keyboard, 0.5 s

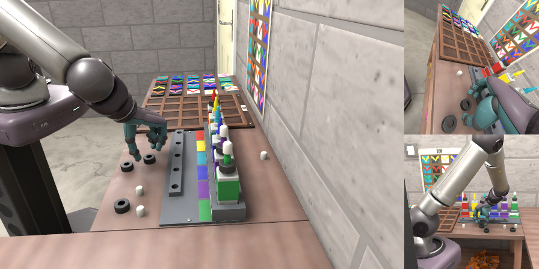R -146 342 571, 0 100 0, 58 0 82, 44, tips 15 17 124, 24 77 125, 6 76 125, -10 40 66, -21 39 60. Base. Camera 370, -2 47 88, 100 4 0

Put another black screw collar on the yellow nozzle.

> d2 f17 x12 thumb 0 5 0 index 0 -9 0 middle 1 -8 0
